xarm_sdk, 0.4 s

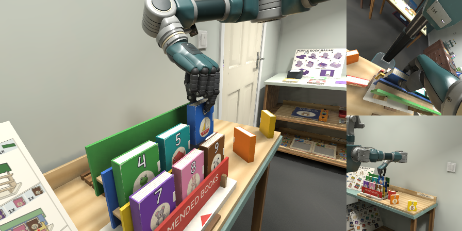R 431 -25 244, -3 2 -100, -100 9 3, 9, tips 15 29 124, 16 61 125, 6 44 63, -10 43 56, -22 42 51. Base. Camera 219 344 373, 59 -74 -34, -79 -61 -5
arm.set_servo_cartesian([431.0, -25.4, 243.9, 178.5, 0.9, -95.2])
arm.set_gripper_position(79)
arm.move_thumb(15.1, 28.7, 124.3)
arm.move_index(15.7, 60.7, 125.4)
arm.move_middle(6.4, 44.5, 62.7)
arm.move_ring(-10.0, 43.1, 55.9)
arm.move_little(-21.9, 42.3, 50.9)
base.move(0.0, 0.0, 0.0)

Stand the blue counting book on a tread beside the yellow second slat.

arm.set_servo_cartesian([430.4, -24.1, 229.2, 181.1, 1.9, -94.6])
arm.set_gripper_position(0)
arm.move_thumb(15.9, 40.1, 121.4)
arm.move_index(16.5, 50.3, 122.5)
arm.move_middle(6.3, 44.5, 62.6)
arm.move_ring(-10.1, 43.3, 55.8)
arm.move_little(-21.2, 41.5, 51.6)
base.move(0.0, 0.1, 0.0)
